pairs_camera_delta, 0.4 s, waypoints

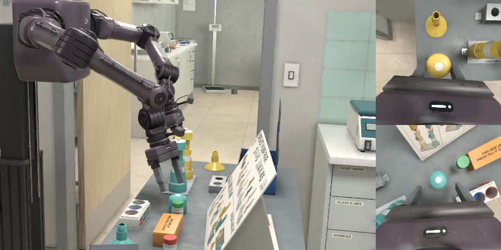R -48 176 1591, 29 96 2, -51 17 -84, 86. L -21 67 2042, 34 93 11, -24 20 -95, 55. Base. Camera 1471, 3 -98 -22

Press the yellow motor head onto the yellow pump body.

R: position x=+0 y=+0 z=-1 | L: position x=-8 y=-116 z=-116 rotation rx=-0.3 ry=+14.4 rz=+3.4 grip=-8 | base forward=+0 left=+0 turn_left=+0.0
